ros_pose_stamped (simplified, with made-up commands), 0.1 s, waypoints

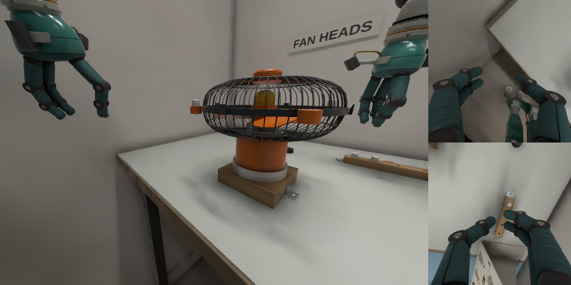R 604 -247 128, 8 2 -100, 98 -19 7, 13, tips 0 -16 145, 12 15 146, -12 15 147. L 405 358 149, 26 10 -96, 27 -96 -2, 58, tips 0 38 146, 12 -37 147, -12 -37 146. Base. Head 15 16. Camera 189 24 164, 93 25 -27, 26 -97 0
right_pose: {position: {x: 0.6038, y: -0.2466, z: 0.1279}, orientation: {x: 0.771, y: 0.636, z: 0.037, w: 0.017}}
right_gripper: {position: 0.0132}
right_thumb: {thumb_x: 0.0000, thumb_y: -0.0156, thumb_z: 0.1454}
right_index: {index_x: 0.0115, index_y: 0.0147, index_z: 0.1464}
right_middle: {middle_x: -0.0115, middle_y: 0.0146, middle_z: 0.1466}
left_pose: {position: {x: 0.4051, y: 0.3579, z: 0.1487}, orientation: {x: -0.981, y: -0.135, z: -0.135, w: 0.030}}
left_gripper: {position: 0.0584}
left_thumb: {thumb_x: 0.0000, thumb_y: 0.0385, thumb_z: 0.1456}
left_index: {index_x: 0.0115, index_y: -0.0370, index_z: 0.1468}
left_middle: {middle_x: -0.0115, middle_y: -0.0370, middle_z: 0.1463}
base: {forward: 0.0000, left: 0.0000, turn_left: 0.000}
head: {pan: 0.262, tilt: 0.278}

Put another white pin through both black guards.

right_pose: {position: {x: 0.6198, y: -0.2740, z: 0.0876}, orientation: {x: 0.775, y: 0.630, z: 0.031, w: 0.018}}
right_gripper: {position: 0.0134}
right_thumb: {thumb_x: 0.0000, thumb_y: -0.0159, thumb_z: 0.1455}
right_index: {index_x: 0.0115, index_y: 0.0151, index_z: 0.1465}
right_middle: {middle_x: -0.0115, middle_y: 0.0150, middle_z: 0.1467}
left_pose: {position: {x: 0.4062, y: 0.3583, z: 0.1494}, orientation: {x: -0.981, y: -0.136, z: -0.135, w: 0.031}}
left_gripper: {position: 0.0589}
left_thumb: {thumb_x: 0.0000, thumb_y: 0.0379, thumb_z: 0.1447}
left_index: {index_x: 0.0115, index_y: -0.0371, index_z: 0.1472}
left_middle: {middle_x: -0.0115, middle_y: -0.0373, middle_z: 0.1463}
base: {forward: 0.0000, left: -0.0001, turn_left: 0.000}
head: {pan: 0.258, tilt: 0.278}
